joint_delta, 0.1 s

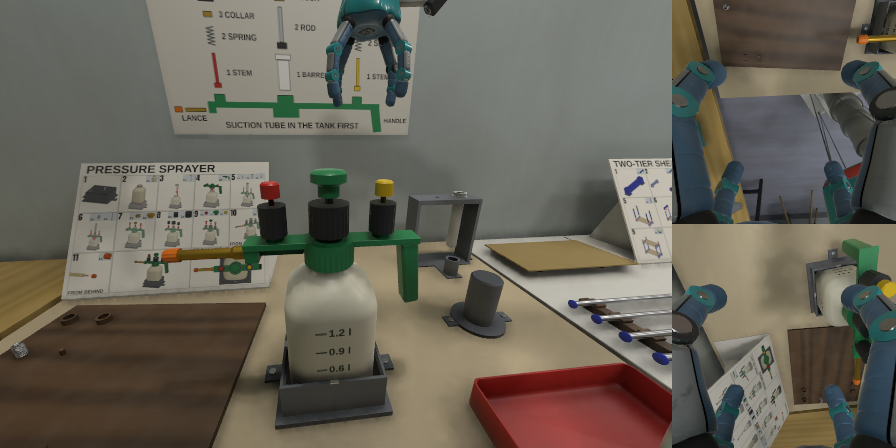R joints 108 80 -84 102 -65 97 131, 432 -329 380, 0 0 -100, -6 100 0, 106, tips 0 -60 123, 60 0 124, 0 60 124, -60 0 124. L joints 125 36 -98 63 -50 94 -30, 504 87 430, -2 -2 -100, 20 -98 2, 106, tips 0 60 123, 60 0 123, 0 -60 123, -60 0 123. Torso joints 431. Base. Head -38 20. Camera 151 -57 315, 75 -58 -33, -61 -79 0

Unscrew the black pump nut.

R494494509557503478509485t500505500i489500500m500489500r511500500 L497481486535529448681485t500495500i489500500m500511500r511500500 B500500500
